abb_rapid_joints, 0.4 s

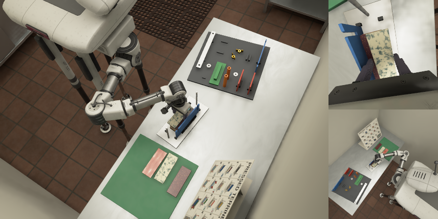R joints 81 98 -82 132 98 -91 -31, 588 -96 68, 3 -5 -100, -99 13 -4, 56. Torso joints 627. Base. Camera 964 -615 1416, -30 33 -89, 85 53 -9
MoveAbsJ [80.9,98.0,-82.4,132.0,97.9,-91.3,-31.1], vmax, fine, tool0;
g_MoveTo 55.5;
Set_torso [627.2];
Set_base [0.0,0.0,0.0];

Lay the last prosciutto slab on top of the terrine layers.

MoveAbsJ [87.0,96.2,-80.5,139.5,89.0,-84.8,-29.4], vmax, fine, tool0;
Set_torso [626.3];
Set_base [-0.1,0.0,0.0];
